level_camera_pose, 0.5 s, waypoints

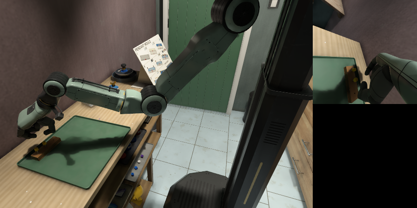R -475 507 574, -10 96 26, -93 0 -36, 12, tips 22 34 129, 24 78 130, 8 52 89, -13 48 80. Base. Camera 585, -1 54 84, 100 2 0
R381627393490596526407500464012t500500500i500500500m500500500r500500500 B500500500

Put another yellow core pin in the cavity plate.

R382632392490596526407500464010t500502500i500498500m500500499r500500499
